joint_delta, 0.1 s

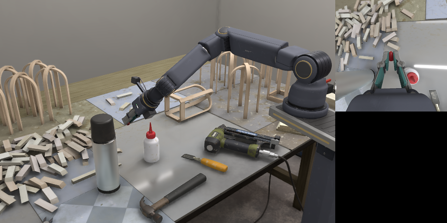R joints -9 84 70 101 44 -68 111, 502 431 171, 62 35 -70, 33 -93 -17, 11. Camera -546 820 736, 80 -42 -44, -47 -88 -1

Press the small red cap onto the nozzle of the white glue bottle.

R517495468580375457574489
